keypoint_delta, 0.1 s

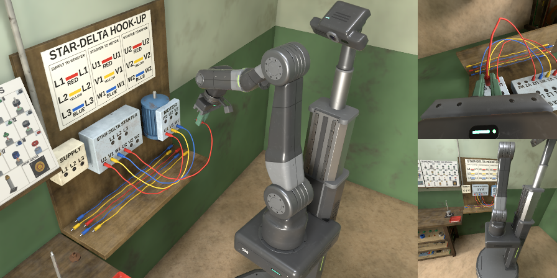R -30 844 1334, -34 93 15, -66 -12 -75, 11. Base. Camera 1903, 0 57 82, 100 0 0

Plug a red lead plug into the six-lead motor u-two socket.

R460513523489493508506499523
